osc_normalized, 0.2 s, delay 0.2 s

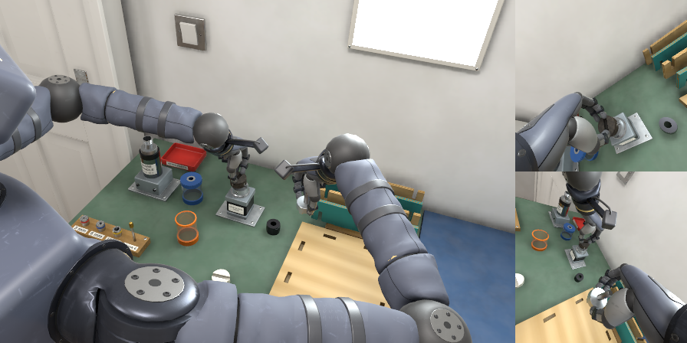R 540 -218 200, 0 0 -100, 72 69 0, 33, tips 15 22 124, 23 71 125, 6 70 125, -10 43 56, -22 42 50. L 611 -4 131, 0 0 -100, -98 -20 0, 23, tips 15 -31 123, 24 -68 124, 6 -70 124, -10 -42 56, -22 -41 51. Base. Camera -116 -455 849, 68 37 -64, 49 -87 2

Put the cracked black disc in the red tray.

[0.000, 0.000, 0.000, 0.000, 0.000, 0.000, 0.62, 0.000, 0.000, 0.000, 0.000, 0.000, 0.000, 0.000, 0.000, 0.000, 0.000, 0.000, 0.000, 0.000, 0.000, 0.000, 0.008, -0.008, 0.000, -0.026, 0.057, 0.075, 0.82, -0.001, 0.028, 0.013, 0.001, -0.015, 0.006, 0.000, -0.006, 0.003, 0.000, 0.000, 0.000, 0.000, 0.000, 0.000, 0.000, 0.000, 0.000]
